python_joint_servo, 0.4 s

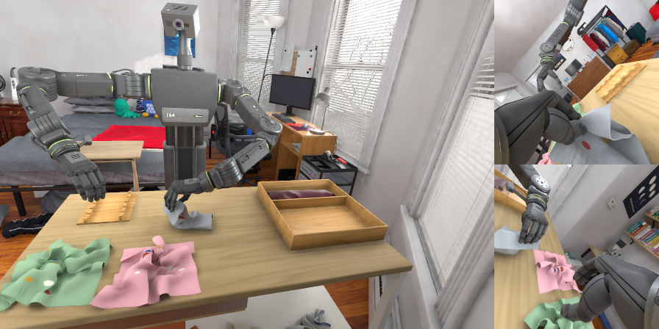R joints 94 61 -109 92 116 -27 -32, 589 -244 160, 16 16 -97, 69 69 23, 42, tips 13 12 104, 18 67 105, 3 67 105, -11 68 102, -23 69 92. L joints 65 23 -84 70 133 -42 -81, 543 -54 85, 4 -46 -89, 3 89 -46, 0, tips 15 -33 104, 18 -46 106, 5 -44 105, -11 -39 102, -23 -40 92. Torso joints 726. Base. Camera 1227 -29 499, -89 26 -37, 25 96 8
right.servo_j([1.645, 1.064, -1.908, 1.609, 2.028, -0.470, -0.552])
right.gripper.move(0.042)
right.move_thumb(0.013, 0.012, 0.104)
right.move_index(0.018, 0.067, 0.105)
right.move_middle(0.003, 0.067, 0.105)
right.move_ring(-0.011, 0.068, 0.102)
right.move_little(-0.023, 0.069, 0.092)
left.servo_j([1.135, 0.403, -1.459, 1.219, 2.330, -0.734, -1.412])
left.gripper.move(0.000)
left.move_thumb(0.015, -0.033, 0.104)
left.move_index(0.018, -0.046, 0.106)
left.move_middle(0.005, -0.044, 0.105)
left.move_ring(-0.011, -0.039, 0.102)
left.move_little(-0.023, -0.040, 0.092)
torso.move(0.726)
base.move(0.000, 0.000, 0.000)

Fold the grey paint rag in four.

right.servo_j([1.556, 1.089, -1.818, 1.628, 2.141, -0.636, -0.830])
right.gripper.move(0.044)
right.move_thumb(0.013, 0.011, 0.104)
right.move_index(0.018, 0.068, 0.105)
right.move_middle(0.003, 0.068, 0.105)
right.move_little(-0.023, 0.070, 0.092)
left.servo_j([1.238, 0.324, -1.631, 1.216, 2.192, -0.663, -1.192])
left.move_thumb(0.019, -0.071, 0.079)
left.move_index(0.016, -0.018, 0.092)
left.move_middle(0.004, -0.032, 0.099)
